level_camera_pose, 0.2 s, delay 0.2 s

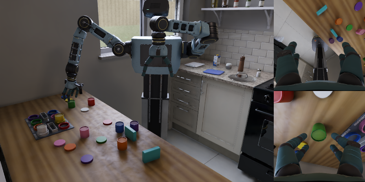R -476 567 1387, -19 98 8, -38 0 -92, 60, tips 18 -39 131, 19 38 131, -19 38 131, -19 -38 131. L 97 269 957, 0 100 0, -99 0 11, 112, tips 19 66 131, 19 -66 131, -19 -66 131, -19 66 131. Base. Camera 648, 0 35 94, 100 0 0
R381642597481598508462500408060t500500500i500500500m500500500r500500500 L524567489500600500401500511112t500500500i500500500m500500500r500500500 B500500500

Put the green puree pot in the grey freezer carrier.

R381650597481598508462500408048t500507500i500493500m500493500r500507500
